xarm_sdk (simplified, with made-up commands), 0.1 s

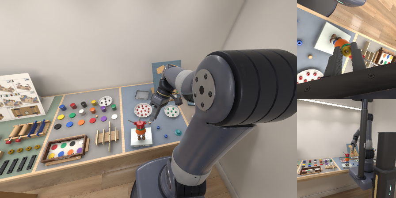R 316 47 222, -33 40 -85, -58 62 52, 19. Base. Camera 18 137 700, 66 -14 -74, -21 -98 0
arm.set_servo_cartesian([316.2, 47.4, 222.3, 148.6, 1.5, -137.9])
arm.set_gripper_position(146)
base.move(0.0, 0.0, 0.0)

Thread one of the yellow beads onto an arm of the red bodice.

arm.set_servo_cartesian([317.4, 54.4, 215.2, 148.6, 1.5, -137.9])
arm.set_gripper_position(78)
base.move(0.0, 0.1, 0.0)
